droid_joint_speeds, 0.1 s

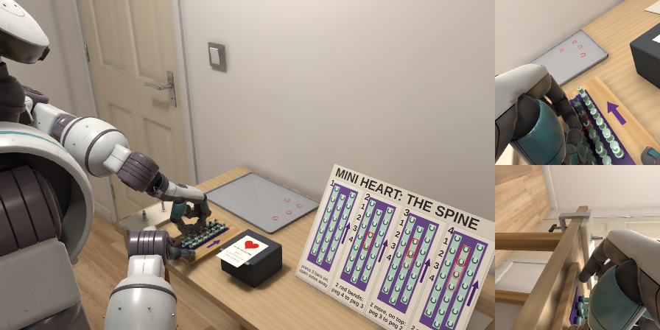R joints 25 14 -50 127 13 -53 -62, 463 190 29, 76 20 -62, -21 98 7, 43, tips 13 16 151, 21 104 153, 8 55 93. L joints 79 68 -89 135 19 -69 89, 537 229 42, 5 -6 -100, -99 -11 -4, 0, tips 24 -49 133, 28 -63 135, 9 -56 79. Torso joints 477. Camera 20 -893 832, 48 76 -44, 83 -55 -5

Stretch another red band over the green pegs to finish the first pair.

[0.02, -0.01, 0.01, 0.03, 0.00, -0.04, 0.00, 0.67, 0.004, -0.013, 0.001, 0.000, 0.000, 0.000, 0.000, 0.000, 0.000, 0.30, 0.01, -0.28, 0.03, 0.02, 0.01, 0.10, 1.00, 0.000, 0.000, 0.000, 0.000, 0.000, 0.000, 0.000, 0.000, 0.000, -0.013]
